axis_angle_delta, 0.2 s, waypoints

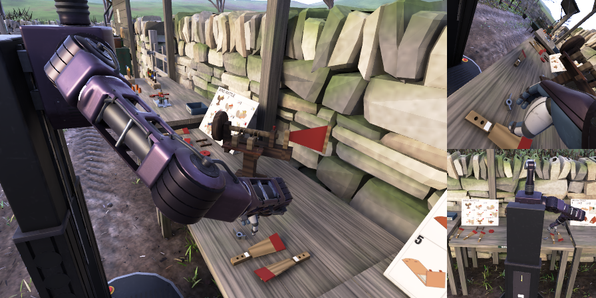R 423 -221 99, 5 -3 -100, -4 100 -3, 32, tips 13 17 104, 20 62 105, 6 62 105, -8 34 56, -18 33 50. Base. Camera 159 -709 617, 31 84 -44, 94 -33 3

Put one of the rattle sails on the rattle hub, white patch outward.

position: -3.2 -2.6 -2.1; rotation: 0.25 0.51 0.82 5.5; gripper: 3.3; thumb: -0.1 0.0 0.0; index: 0.0 0.0 0.0; ring: 0.0 0.0 0.0; little: 0.0 0.0 0.0
base: 0.0 -0.1 0.0
